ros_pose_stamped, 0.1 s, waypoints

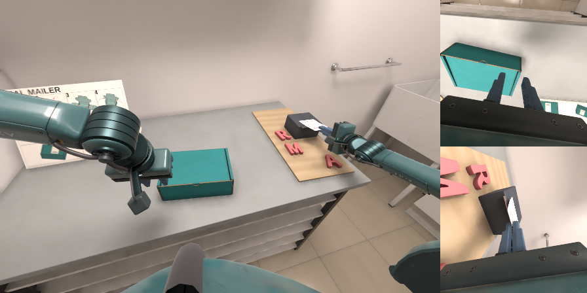R 622 -519 947, 97 3 -25, 25 1 97, 0. L 393 104 1020, 33 -1 -94, 5 100 1, 32. Base. Head -9 41. Camera 113 -13 1359, 74 -11 -66, -15 -99 0
right_pose: {position: {x: 0.6217, y: -0.5193, z: 0.9473}, orientation: {x: 0.549, y: 0.570, z: 0.440, w: 0.425}}
right_gripper: {position: 0.0001}
left_pose: {position: {x: 0.3926, y: 0.1042, z: 1.0196}, orientation: {x: 0.024, y: 0.986, z: 0.001, w: 0.167}}
left_gripper: {position: 0.0321}
base: {forward: 0.0000, left: 0.0000, turn_left: 0.000}
head: {pan: -0.151, tilt: 0.720}

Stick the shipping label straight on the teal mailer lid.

right_pose: {position: {x: 0.5697, y: -0.5202, z: 1.0067}, orientation: {x: 0.549, y: 0.573, z: 0.440, w: 0.421}}
right_gripper: {position: 0.0000}
left_pose: {position: {x: 0.3927, y: 0.1042, z: 1.0195}, orientation: {x: 0.023, y: 0.985, z: 0.001, w: 0.170}}
base: {forward: 0.0003, left: 0.0003, turn_left: -0.001}
head: {pan: -0.146, tilt: 0.720}
